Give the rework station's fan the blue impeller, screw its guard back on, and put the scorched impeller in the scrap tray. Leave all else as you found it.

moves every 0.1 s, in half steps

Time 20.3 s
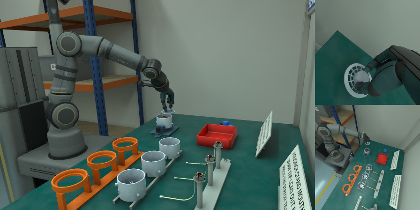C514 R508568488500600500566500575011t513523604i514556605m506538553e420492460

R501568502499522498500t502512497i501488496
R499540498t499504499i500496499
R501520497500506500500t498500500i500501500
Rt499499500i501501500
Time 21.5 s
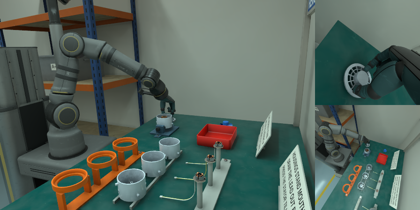C514 R507575488500600500571500570021t512516604i513562605m506537561e421493462

R499444498500506500500
R500414496500510500500
R498402477500516500500t500505500i500496500m500500501
R493408444500522500500
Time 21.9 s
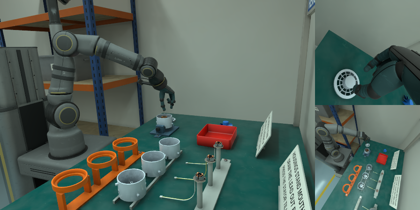C514 R507562487500600500575500566018t513518604i513560605m506537562e417492458

R486432411500526500500t500501500i500499500
R482460384500530500500t500508498i500492498m500500499
R481482374500530500500t500501500i500498500m499500500
R481496369500530500500t501508498i501492498m500500499
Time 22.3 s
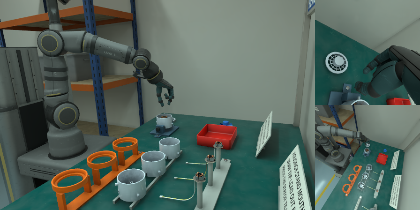C514 R505556470500600500584500554011t513523604i513556605m505537562e409490450

R483510386500524500500t501517495i502484495m500500497
R486528416500520500500t499497501i499503501m500500501
R492540451t499492502m500500501
R497542475498508501500
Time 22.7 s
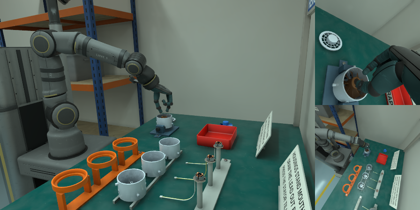C514 R502560457500600501589499545010t512524604i513556605m505537562e405490446

R500534491m500500501
R500528496i500501500
R502520499500502500500t500506500i500494500
R502514499i500494500
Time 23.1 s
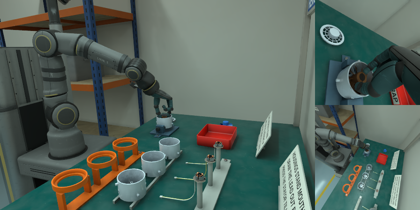C514 R502564456500600500590500543010t512523605i513555606m505537563e407490447

Ri500494500
Rt501506498i501494498m500500499
R500504500t502517494i503483493m500500497
Rt503527489i505474488
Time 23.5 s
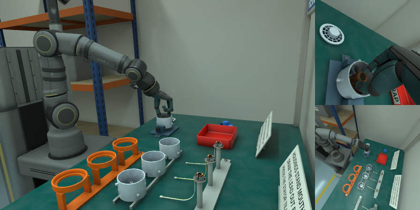C514 R503565456500600500590500543008t512524604i513553605m505537561e407490448

Rt504529488i505473487m500500497
Rm500500497
R500500500
R499492503m500500497
R499482503500502500500
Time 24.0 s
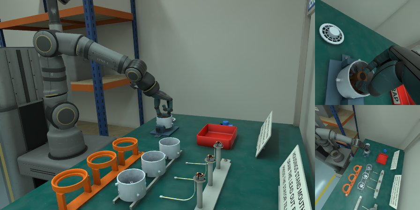C514 R503565456500600500590500543008t512525604i513553605m505537558e407490448

R499466503500504500500
R502448499500506500500m500500498
R522436485500512500500
R550440469500520500500
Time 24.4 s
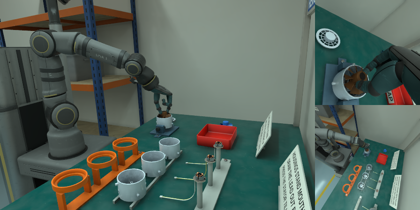C514 R503560456500600500591500541007t512525604i514553605m506537555e405490446

R582458449500528500500m500501498
R606480435500534500500
R621498424500536500500e626524572
R626506421500536500500e637540567
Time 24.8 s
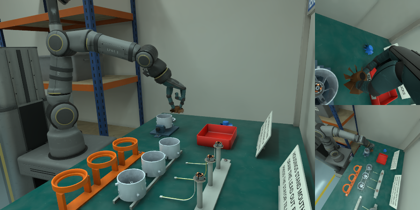C514 R517553447499600500597501524008t512525604i514553605m506538553e418492455

R628508420499536498500
R628512420499536498500
R621530424499536498500
R607552432501534497500
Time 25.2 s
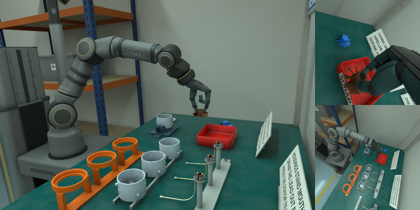C514 R537555435499600500600501505008t512525604i514553605m506538553e440501461

R576580450501528497500
R545596469501520497500
R520588486499512498500
R506568495t504522492i503479492
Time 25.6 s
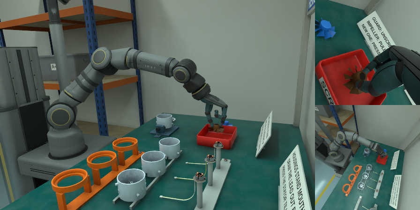C514 R547568429499600500600501492008t512525604i514553605m506538553e450510460

R501540497499504498500t501508498i501493498
Rt500499500i499500500
R499508498t500499500i497501500
Rt500498500i499501500
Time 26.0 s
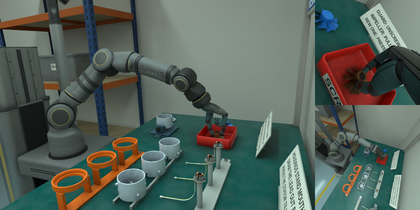C514 R547573429500600500600500491011t512524605i515555606m506538553e451510460

Rt500498500i499502500
Rt500494500i499505500m500500501
Rt501494500i499507500m500499504
Ri499504500m500500505
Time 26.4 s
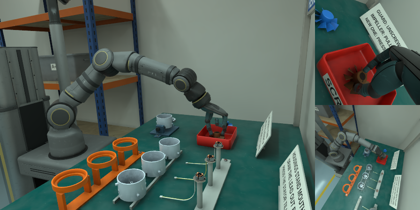C514 R547573429500600500600500490018t512519605i513560606m506538554e451510460

Rm500500505
R499488498m500500505
R499466498m500499504
R503436505m500499503e495496507
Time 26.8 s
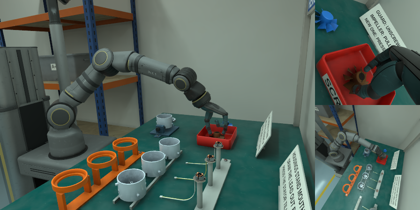C514 R547572429500600500600500490020t513516604i513562606m506537561e451510460

R511408519t500501500
R524408546t499500500
R545432578t499500500
R559464607t500499500
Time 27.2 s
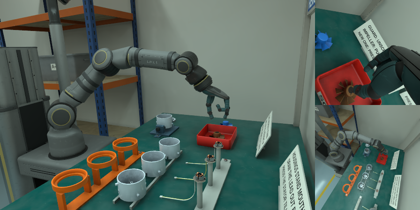C514 R550559434500600500600500490020t512517604i513562606m506536562e451511462

R570486626t501500500
R568512623
R560542611
R544566581
